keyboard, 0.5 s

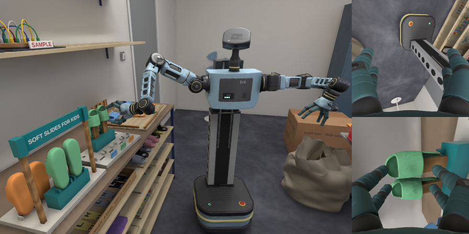R -352 393 1059, -90 28 32, 25 96 -13, 68, tips 19 -42 131, 19 42 131, -19 42 131, -19 -42 131. L 768 456 1099, -37 92 13, -93 -36 -8, 112, tips 19 66 131, 19 -66 131, -19 -66 131, -19 66 131. Base. Camera 594, -1 37 93, 100 2 0

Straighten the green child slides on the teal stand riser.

R> a25 f8 w11 q1 j1
